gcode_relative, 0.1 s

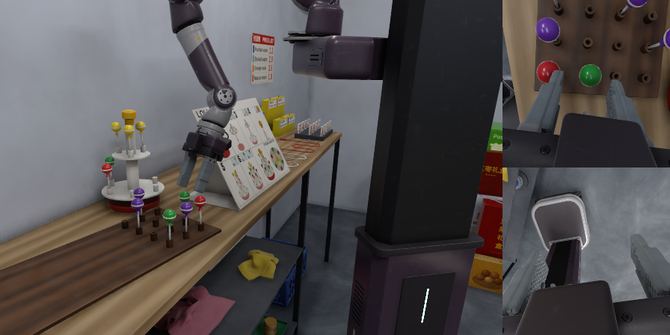R 329 -249 323, 0 0 -100, 0 -100 0, 94. L 85 461 108, -29 37 -88, 80 60 -1, 50. Base. Camera -768 512 401, 93 -22 -28, -22 -98 3

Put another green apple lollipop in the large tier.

T2 G91 G1 X-0.5 Y3.3 Z-6.2
